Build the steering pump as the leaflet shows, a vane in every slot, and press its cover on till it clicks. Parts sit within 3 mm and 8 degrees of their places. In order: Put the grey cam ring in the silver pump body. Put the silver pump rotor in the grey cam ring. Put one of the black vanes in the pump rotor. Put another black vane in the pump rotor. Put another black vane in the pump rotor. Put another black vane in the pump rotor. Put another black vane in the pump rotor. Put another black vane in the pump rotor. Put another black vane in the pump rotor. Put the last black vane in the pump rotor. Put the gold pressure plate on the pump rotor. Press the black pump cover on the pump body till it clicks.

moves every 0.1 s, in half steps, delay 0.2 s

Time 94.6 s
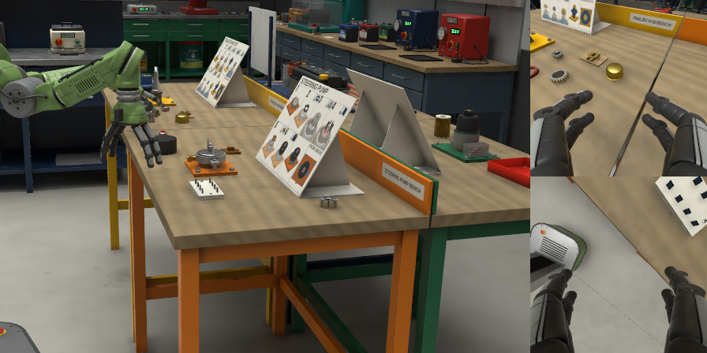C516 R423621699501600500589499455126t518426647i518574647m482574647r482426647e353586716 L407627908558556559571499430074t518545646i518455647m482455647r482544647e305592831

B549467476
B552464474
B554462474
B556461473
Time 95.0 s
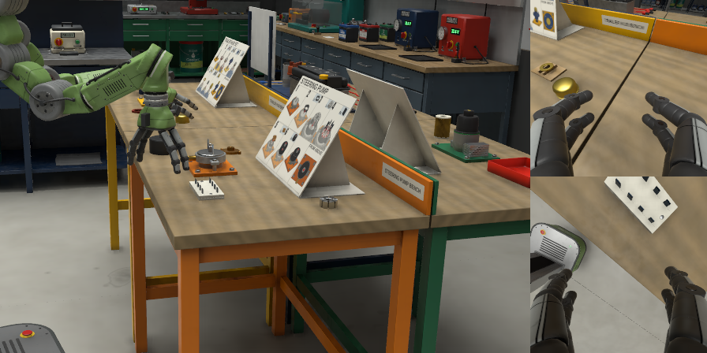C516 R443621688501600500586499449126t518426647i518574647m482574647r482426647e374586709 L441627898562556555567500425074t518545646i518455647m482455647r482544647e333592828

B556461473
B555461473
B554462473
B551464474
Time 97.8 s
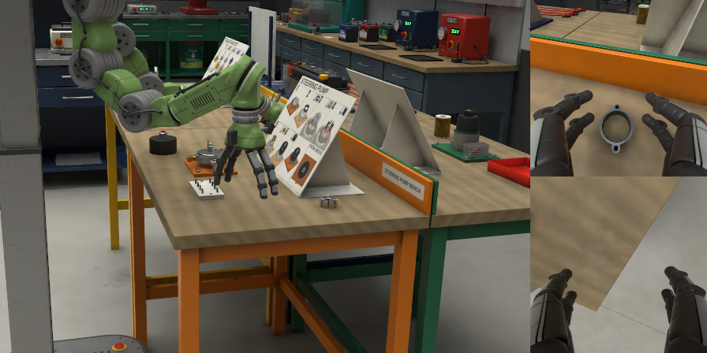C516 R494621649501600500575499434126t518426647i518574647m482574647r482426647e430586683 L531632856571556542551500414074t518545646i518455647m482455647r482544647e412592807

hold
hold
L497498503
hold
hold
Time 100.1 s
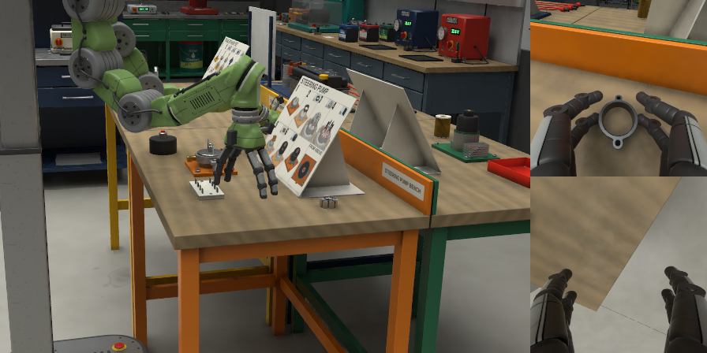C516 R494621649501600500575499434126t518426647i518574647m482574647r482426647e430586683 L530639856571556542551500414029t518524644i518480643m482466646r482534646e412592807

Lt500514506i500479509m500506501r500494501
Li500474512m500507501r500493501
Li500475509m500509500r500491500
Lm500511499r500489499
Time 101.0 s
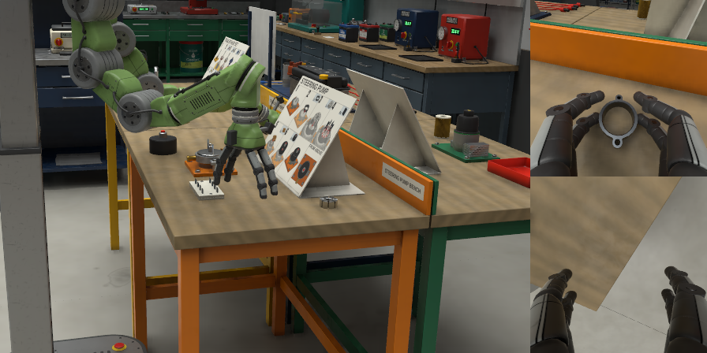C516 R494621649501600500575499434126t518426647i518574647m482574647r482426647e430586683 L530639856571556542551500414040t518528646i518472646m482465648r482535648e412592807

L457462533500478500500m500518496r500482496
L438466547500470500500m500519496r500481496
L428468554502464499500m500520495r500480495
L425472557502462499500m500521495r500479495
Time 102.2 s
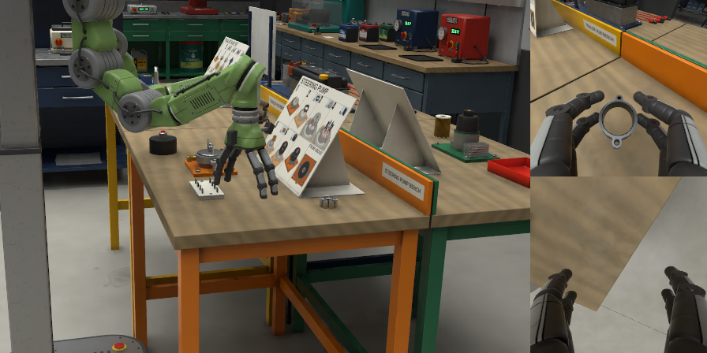C516 R494621649501600500575499434126t518426647i518574647m482574647r482426647e430586683 L495624883535556575591499459040t518528646i518472646m482466648r482534647e402597808

L425474559500460500500m500531490r500470491
L425476559501460502500m500532489r500469490
L425474559501462502500m500533489
L425474559500462500500r500468489
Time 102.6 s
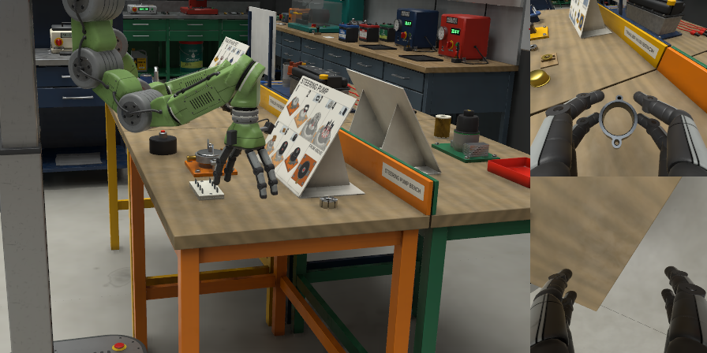C516 R494621649501600500575499434126t518426647i518574647m482574647r482426647e430586683 L479620895513556582599499484040t518528646i518472646m482466647r482534647e402597810

L423474559500460500500m500534488r500467489
L425474557501460502500m500535487r500466488
L433476550501466502500m500536487r500465488
L447482540500472500500m500537486r500464487
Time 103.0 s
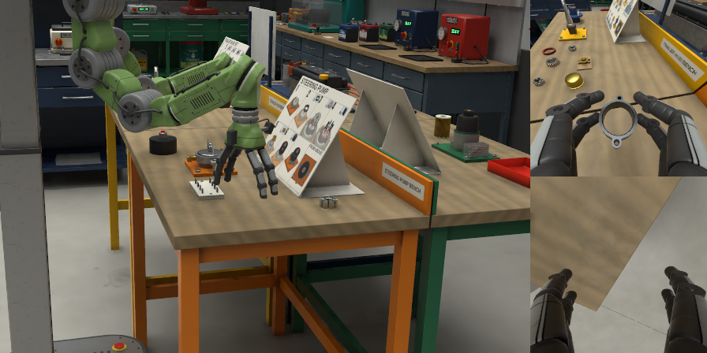C516 R494621649501600500575499434126t518426647i518574647m482574647r482426647e430586683 L462615908488556582599500515040t518528646i518472646m482466647r482534647e405594818

L467488524500484500500m500538486r500463487
L486494508r500462486
Lm500539485
Lm500540484r500461485
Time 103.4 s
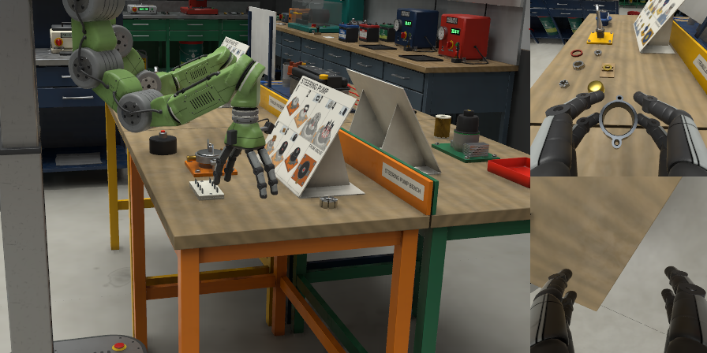C516 R494621649501600500575499434126t518426647i518574647m482574647r482426647e430586683 L452612915475556579595500530040t518528646i518472646m482466647r482534647e406592821

Lm500541484r500460484
Lr500459484 B498500500
Lm500542484 B488500500
Lr500458484 B472500500
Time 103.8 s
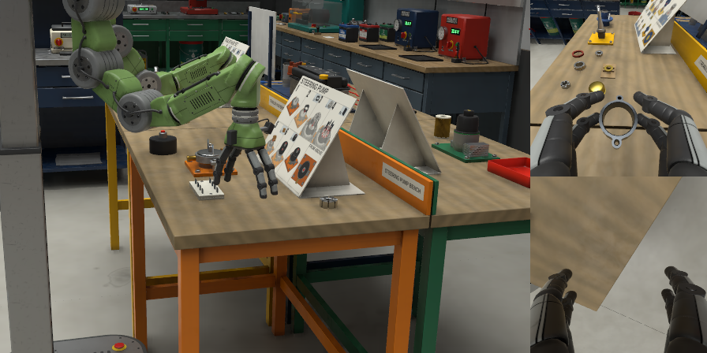C516 R494621649501600500575499434126t518426647i518574647m482574647r482426647e430586683 L452612915475556579595500530040t518528646i518472646m482466647r482534647e406592821

B457500500
B447499500
B441499500
B442499500
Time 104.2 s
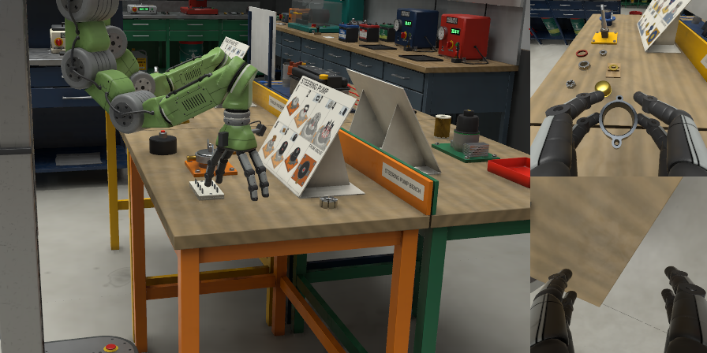C516 R487622647500600500575500434126t518426647i518574647m482574647r482426647e420586680 L445613913475556579595501530040t518528646i518472646m482466647r482533647e397592818

B449500500
B462500500
B477500500
B493499500
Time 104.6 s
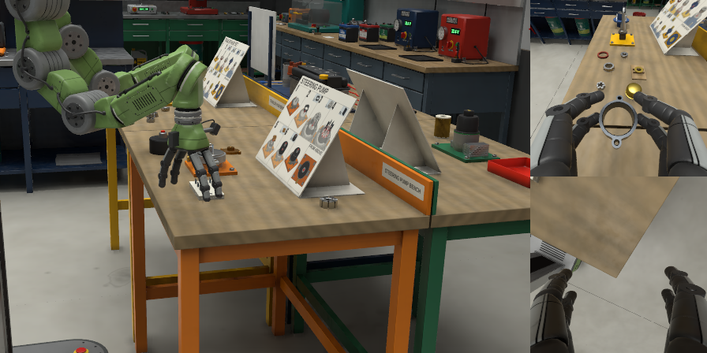C516 R459620638502600500575499433126t518426647i518574647m482574647r482426647e395586672 L417611904475556579595500530040t518528646i518472646m482466647r482533647e372591810

B501495500
B503488500
B501481500
B501474500
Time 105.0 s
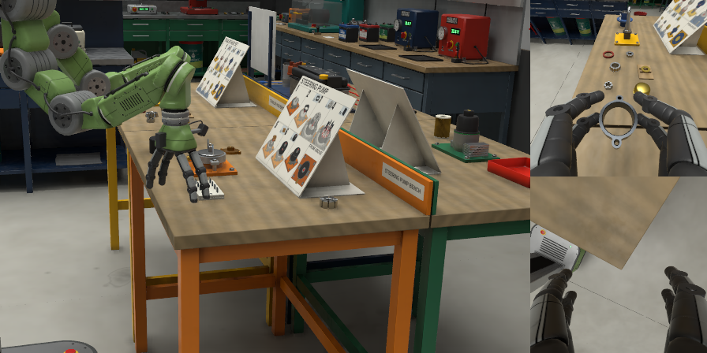C516 R458620637501600500575499434126t518426647i518574647m482574647r482426647e395586670 L416612903475556579595500530040t518528646i518472646m482466647r482533647e371591808

L490486488 B501468500
B502462500
B502456500
B503451500
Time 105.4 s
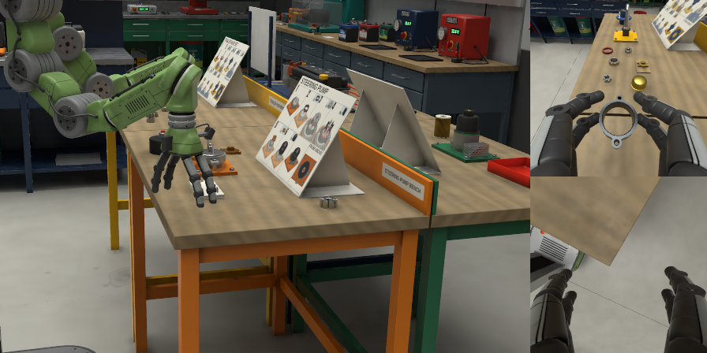C516 R461620628501600500575499434126t518426647i518574647m482574647r482426647e397586662 L419612894475556579595500530040t518528646i518472646m482466647r482533647e373592800

B503447500
B504443500
B504439500
B504436500
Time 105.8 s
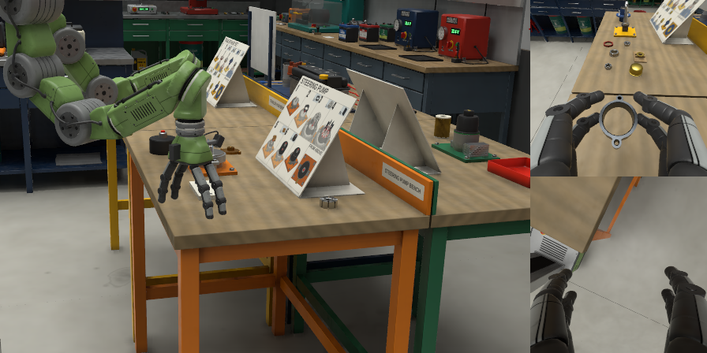C516 R470621607501600500575499434126t518426647i518574647m482574647r482426647e406586638 L428612873475556579595500530040t518528646i518472646m482466647r482533647e383591776

B503434500
B504433499
B504433499
B504432500
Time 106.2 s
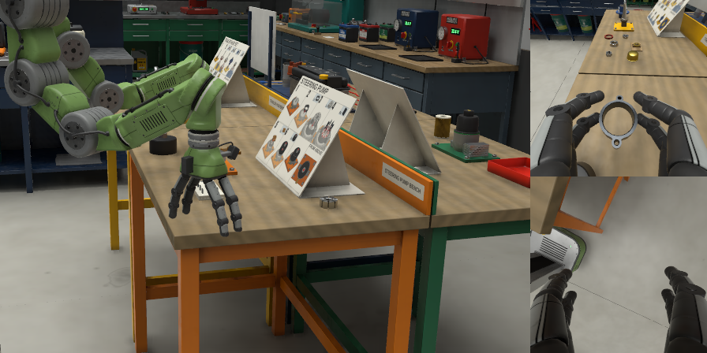C516 R479621582501600500575499434126t518426647i518574647m482574647r482426647e416586613 L437612848475556579595500530040t518528646i518472646m482466647r482533647e392592751

B504433500
B504434500
B504436500
B504438500
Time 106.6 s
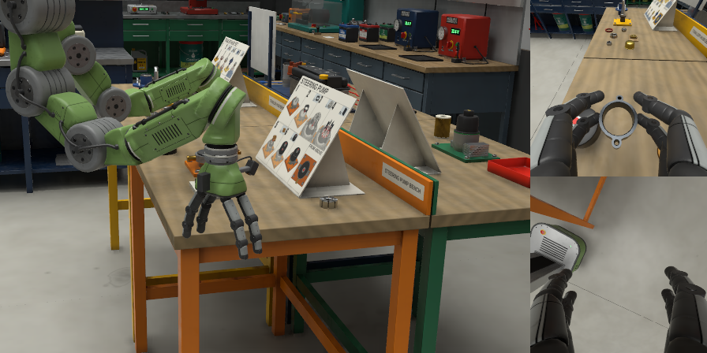C516 R487621559501600500575499433126t518426647i518574647m482574647r482426647e423586593 L446612825475556579595500530040t518528646i518472646m482466647r482533647e399591731

B503442500
B503446500
B503451500
B503456500
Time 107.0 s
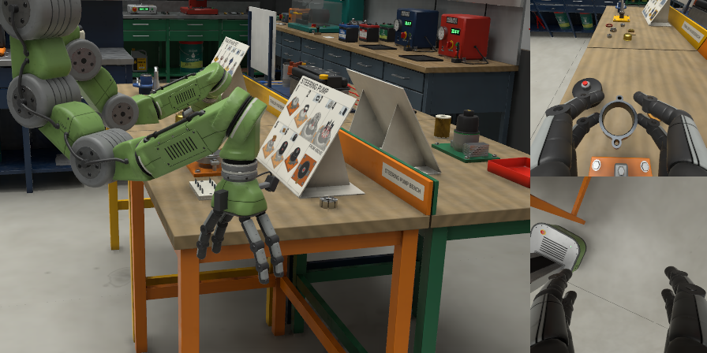C516 R496621534501600500575500433126t518426647i518574647m482574647r482426647e432586569 L455611800475556579595500530040t518528646i518472646m482466647r482533647e409592707

B502462500
B502467500
B501473500
B501480500
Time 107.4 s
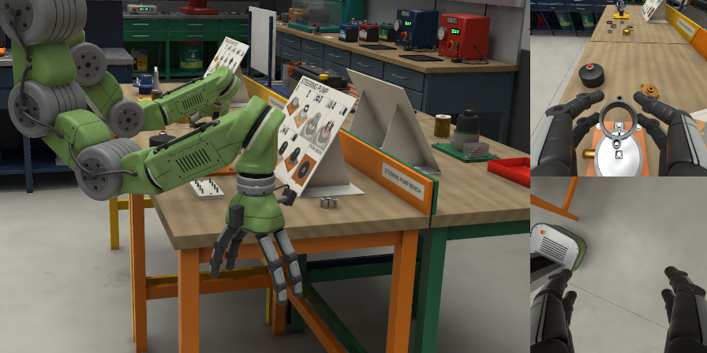C516 R504621515501600500575500433126t518426647i518574647m482574647r482426647e440586548 L462611781475556579595500530040t518528646i518472646m482466647r482533647e416591687

B501488500
B501494500
hold
hold
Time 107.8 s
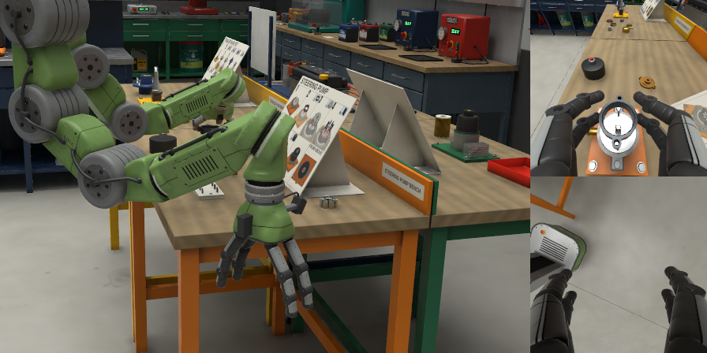C516 R506621508501600500575500433126t518426647i518574647m482574647r482426647e442586543 L465611774475556579595500530040t518528646i518472646m482466647r482533647e418591681

hold
hold
hold
hold
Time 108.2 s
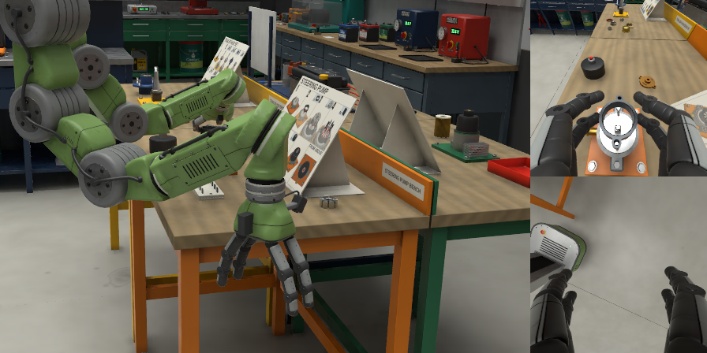C516 R506621509501600500575499433126t518426647i518574647m482574647r482426647e442586543 L464612775475556579595500530040t518528646i518472646m482466647r482533647e418592681

hold
hold
L498510501
L498520501
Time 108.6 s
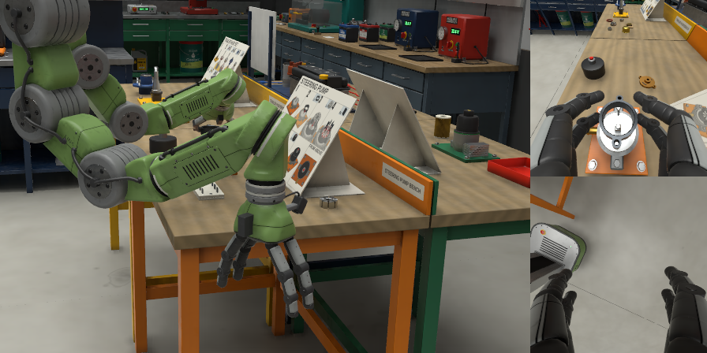C516 R506621509501600500575499433126t518426647i518574647m482574647r482426647e442586543 L465612774475556579595500530040t518528646i518472646m482466647r482533647e418592681

L498524499
L498520499
L498512499
hold
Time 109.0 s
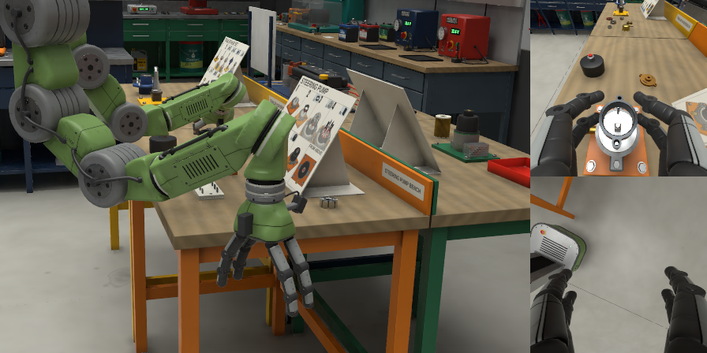C516 R506621509501600500575499433126t518426647i518574647m482574647r482426647e442586543 L465616775475556579595500530040t518528646i518472646m482466647r482533647e418592681

hold
L497498497500496500500
L499498496499492498500
L499506496
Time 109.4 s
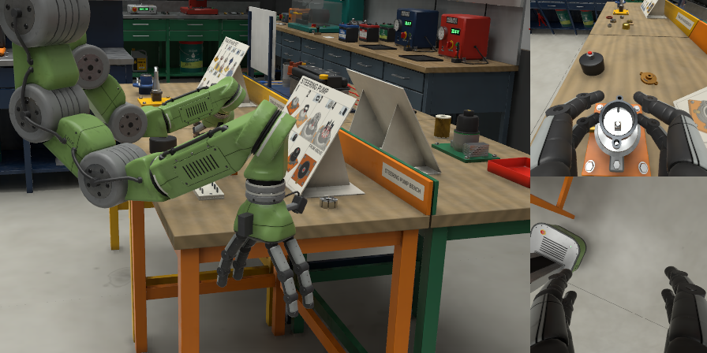C516 R506621509501600500575499433126t518426647i518574647m482574647r482426647e442586543 L465617775474556579595500531040t518528646i518472646m482466647r482533647e418592681

L499518498
L498526499
L498526499
L498526499
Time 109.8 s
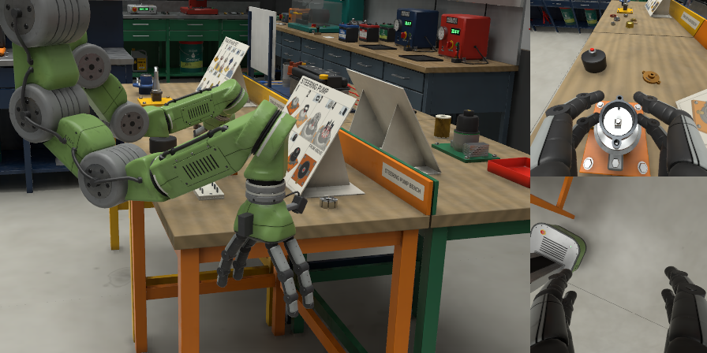C516 R506621509501600500575499433126t518426647i518574647m482574647r482426647e442586543 L465620774473556578594500533040t518528646i518472646m482466647r482533647e419591681

L498524499
L498514499
L498504499
hold
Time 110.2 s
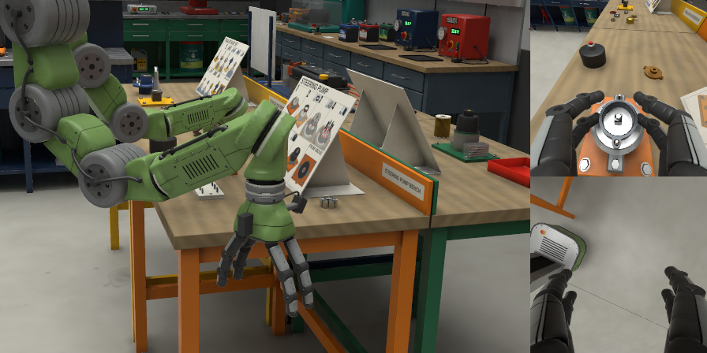C516 R506621509501600500575499433126t518426647i518574647m482574647r482426647e442586543 L465625774473556578594500533040t518528646i518472646m482466647r482533647e419592681

hold
Lt500504500i500496500m500538485r500462485
L498496499t500510500i500490500m500533488r500467488
Lt500514500i500486500m500527490r500473490
L498494499m500526491r500474491
Lm500524492r500476492
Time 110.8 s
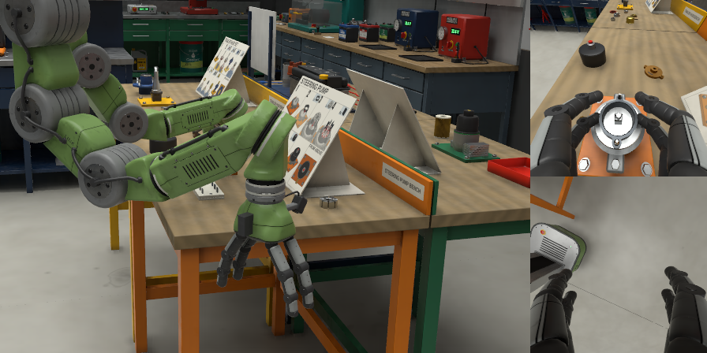C516 R506621509501600500575499433126t518426647i518574647m482574647r482426647e442586543 L465625774473556578594500533052t518534647i518466646m482466647r482534647e418592681

L499490498m500522493r500477493
L499474498m500521493r500479493
L503454495500502500500m500519494r500480494
L519438478500512500500m500518495r500482495
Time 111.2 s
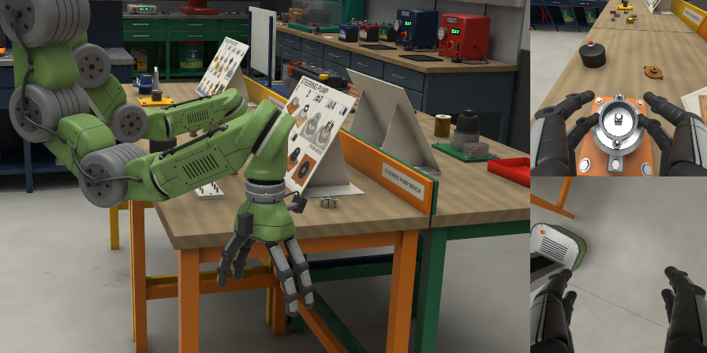C516 R506621509501600500575499433126t518426647i518574647m482574647r482426647e442586543 L465624774473556578594500533069t518542646i518458646m482466646r482534646e419592681

L539434456498520501500m500516496r500484496
L563446436498524499500m500515496r500491498
L572476425498526499500m500487503r500516504
L580492421498526499500m500479504r500522504
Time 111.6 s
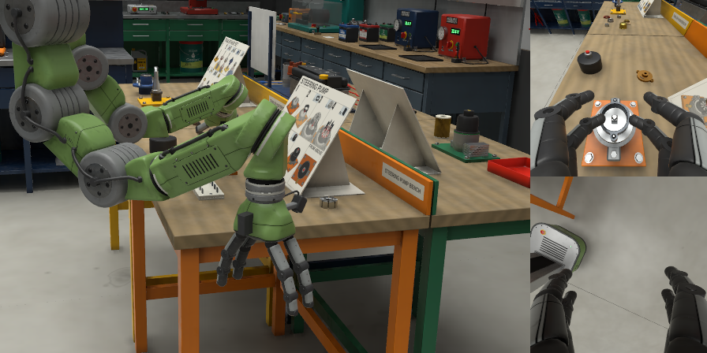C516 R506621509501600500575499433126t518426647i518574647m482574647r482426647e442586543 L470612769480557580597500524069t518543646i518458646m482480642r482519642e419592677

L580496421498526501500m500480504r500519503
L578498424496526501500r500511501
L576500422496526499500m500495500
L578498422498526499500
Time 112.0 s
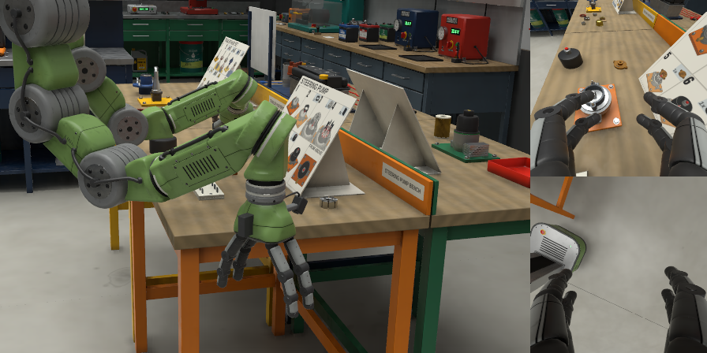C516 R506621508501600500575499433126t518426647i518574647m482574647r482426647e442586543 L485610754494558581600500508069t518543646i518458646m482463646r482538646e421593672

L578498422498528499500
L578498422496528499500m500499500
L578500422496528499500
L578498424498526499500
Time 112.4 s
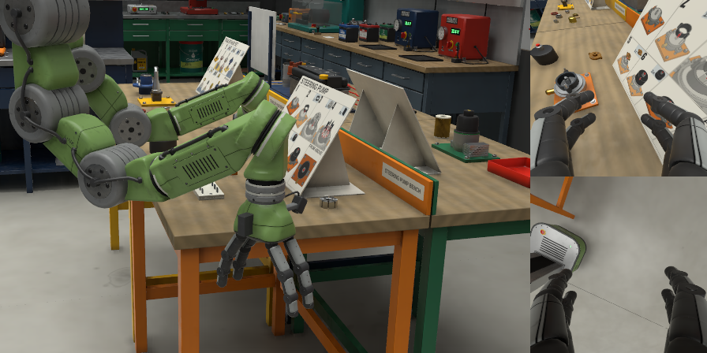C516 R506621509501600500575499433126t518426647i518574647m482574647r482426647e442586543 L502610738509559580599500489069t518543646i518458646m482458646r482543647e425592667

L578498424498526501500
L578498424496526501500
L578498424496528499500
L576500424496528499500
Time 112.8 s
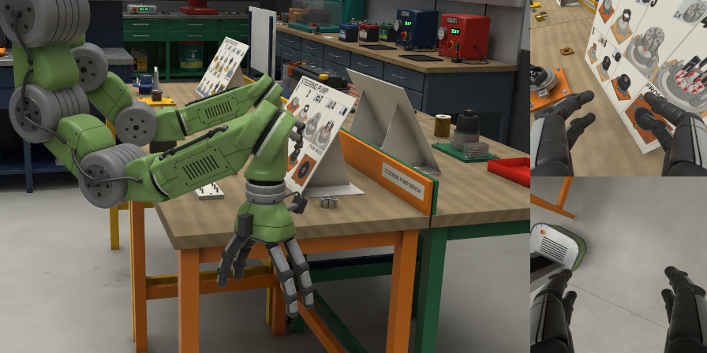C516 R506621509501600500575499433126t518426647i518574647m482574647r482426647e442586543 L519610722523561576596500471069t518543646i518458646m482457646r482543647e430589662

L574504425496528499500
L571524428498528501500
L563546436498526501500
L547572453496526501500
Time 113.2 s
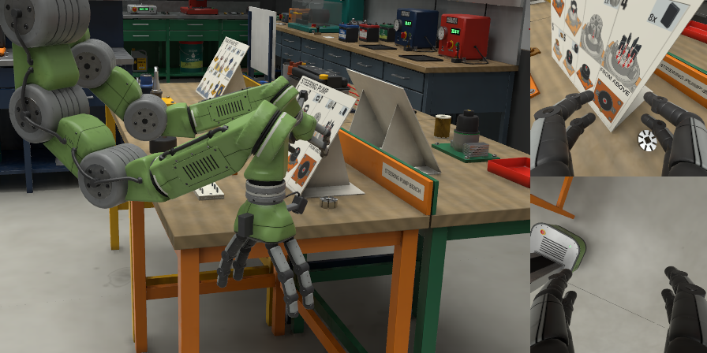C516 R506621508501600500575499433126t518426647i518574647m482574647r482426647e442586543 L538611703538563568587500452069t518543646i518458646m482457646r482543647e439582656

L529586471496526499500
L511586488498522499500
L501566498498516499500
L496536501
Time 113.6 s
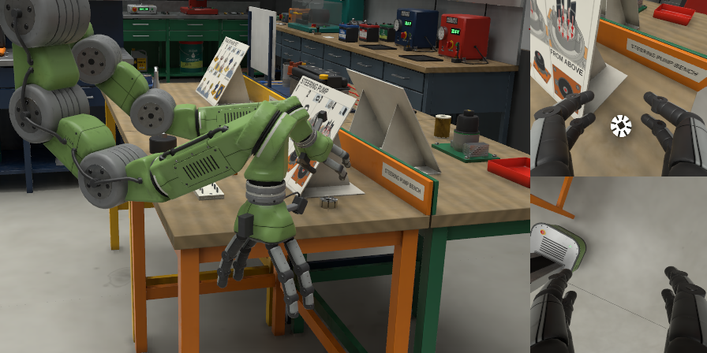C516 R506621508501600500575500433126t518426647i518574647m482574647r482426647e442586543 L548624694547564561579501439069t518543646i518458646m482457646r482543647e441581655

hold
hold
hold
hold
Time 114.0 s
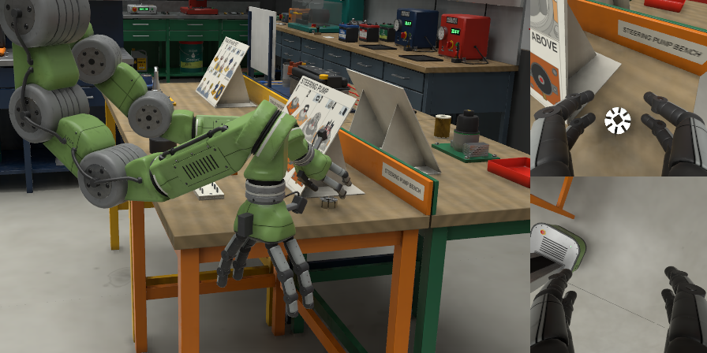C516 R506621509501600500575499433126t518426647i518574647m482574647r482426647e442586543 L548633693551565557575500433069t518543646i518458646m482457646r482543647e439582656

L497500503
L497506503t500495500i500504500m500505500r500495500
L499516502t500492499i500512499m500512499r500488499
L499522504t500498500i500502500m500502500r500498500
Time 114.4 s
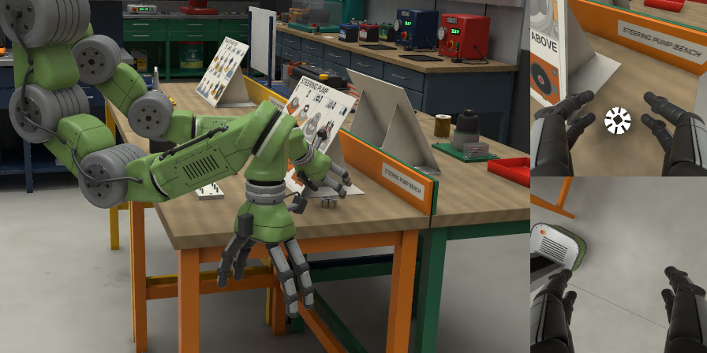C516 R506621509501600500575499433126t518426647i518574647m482574647r482426647e442586543 L548634694551565557575500433068t518542646i518458646m482458646r482542647e439582656

L501524504t500495500i500506500m500506500r500494500
L499518502500502500500t500501501i500497501m500497501r500503501
Lr500501500
L496500501t500502500
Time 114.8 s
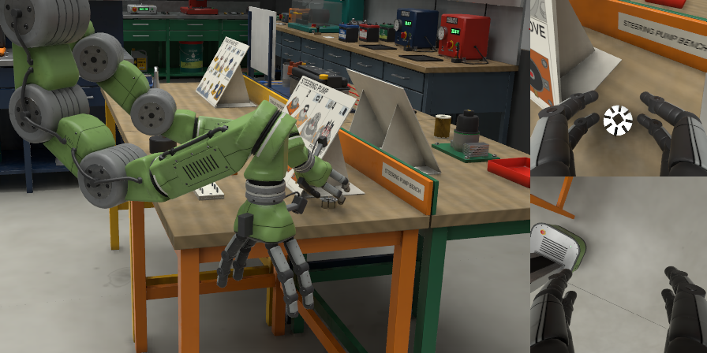C516 R506621509501600500575499433126t518426647i518574647m482574647r482426647e442586543 L549638694551565557574500433056t518536646i518464646m482464646r482536647e441581656

Li500499500m500499500
hold
Lt500494500i500506500m500506500r500494500
Lt500488500i500512500m500511500r500489500
Lt500488500i500512500m500512500r500488500
Lt500489500i500512500m500512500r500489500
